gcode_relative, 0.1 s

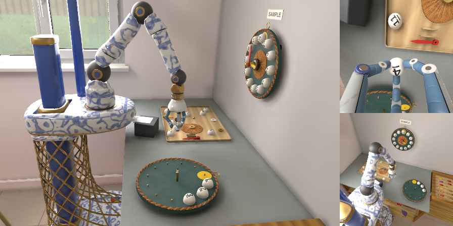R 430 -89 106, 0 0 -100, 91 -42 0, 30, tips 0 -22 145, 21 12 145, -20 12 146. Base. Camera 244 -1245 660, 12 92 -38, 99 -12 3

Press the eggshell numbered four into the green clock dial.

G91 G1 X-4.1 Y-23.2 Z2.0 A0.4 B-0.2 C3.8 S15.7
M100 (middle) -1.4 -1.8 -0.4
